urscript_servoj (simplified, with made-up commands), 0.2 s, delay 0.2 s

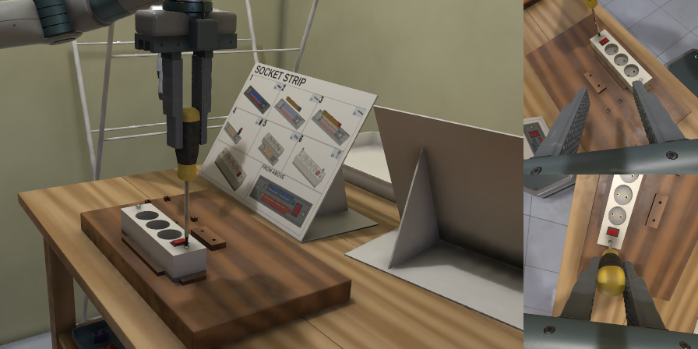R joints 141 34 -133 109 -53 72 129, 540 -215 249, 0 0 -100, 97 25 0, 29. L joints 94 28 -74 82 125 -84 -55, 613 18 263, -26 -61 -75, -92 39 0, 56. Torso joints 607. Base. Camera 276 -952 463, 44 84 -32, 89 -45 5
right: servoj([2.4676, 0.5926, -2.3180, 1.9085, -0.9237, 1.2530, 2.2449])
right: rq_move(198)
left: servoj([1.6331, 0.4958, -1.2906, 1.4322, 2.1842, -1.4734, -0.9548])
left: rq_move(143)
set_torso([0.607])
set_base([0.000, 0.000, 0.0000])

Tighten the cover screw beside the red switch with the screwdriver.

right: servoj([2.3387, 0.6732, -2.1033, 1.9081, -1.0277, 1.3973, 1.4956])
right: rq_move(218)
left: servoj([1.6339, 0.4965, -1.2903, 1.4336, 2.1845, -1.4732, -0.9537])
set_base([0.000, 0.000, 0.0001])
